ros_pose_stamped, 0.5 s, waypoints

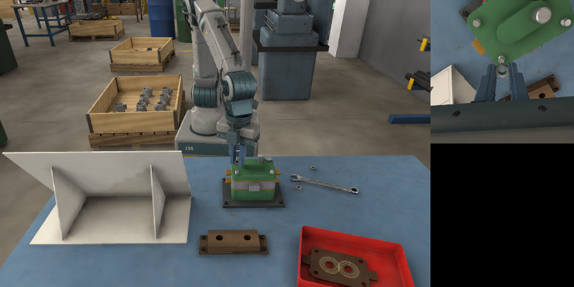R 507 145 152, -1 0 -100, 36 93 0, 16. Base. Camera 1234 164 635, -86 -10 -51, -11 99 -1
pose: {position: {x: 0.5069, y: 0.1454, z: 0.1519}, orientation: {x: -0.182, y: -0.983, z: 0.000, w: 0.003}}
gripper: {position: 0.0161}
base: {forward: 0.0000, left: 0.0000, turn_left: 0.000}

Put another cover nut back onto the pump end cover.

pose: {position: {x: 0.5053, y: 0.1453, z: 0.1325}, orientation: {x: -0.182, y: -0.983, z: -0.001, w: 0.000}}
gripper: {position: 0.0004}
base: {forward: 0.0001, left: 0.0000, turn_left: 0.000}
